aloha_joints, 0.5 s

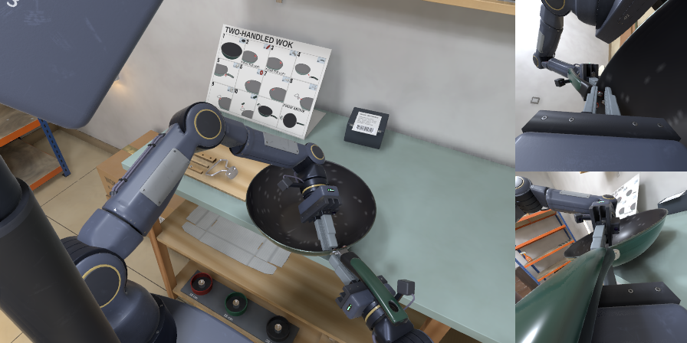R joints 70 66 42 124 67 35 20, 419 -122 68, 53 85 -2, 80 -50 -32, 7. L joints -4 75 18 60 24 90 -13, 438 -92 85, -72 -62 -31, 0 45 -89, 13. Torso joints 526. Base. Camera -63 -209 746, 63 39 -67, 52 -85 0
[-0.069, 1.304, 0.310, 1.053, 0.418, 1.569, -0.230, 0.12, 1.229, 1.146, 0.739, 2.169, 1.167, 0.615, 0.349, 0.06, 0.526, 0.000, 0.000, 0.000]

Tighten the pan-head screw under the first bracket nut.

[-0.119, 1.272, 0.119, 1.131, 0.695, 1.556, 0.768, 0.09, 1.229, 1.147, 0.741, 2.170, 1.170, 0.612, 0.346, 0.04, 0.526, 0.000, 0.000, 0.000]
